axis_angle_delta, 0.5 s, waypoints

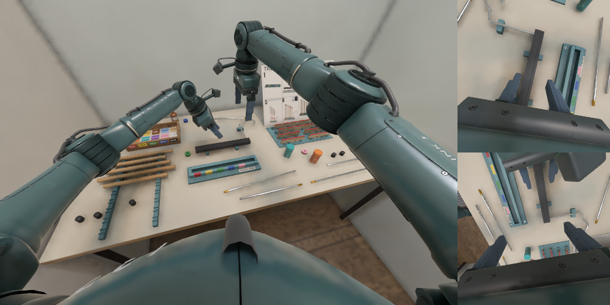R 610 -23 1006, 0 0 -100, 95 30 0, 110. L 617 74 892, 15 -47 -87, -95 -32 1, 48. Base. Head 3 46. Camera 110 4 1288, 70 3 -72, 5 -100 0

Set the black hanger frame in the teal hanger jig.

left position: 0.3 0.0 -2.9; rotation: 0.01 -0.02 -1.00 1.2
base: 0.0 0.0 0.0
head: 0.2 -0.1
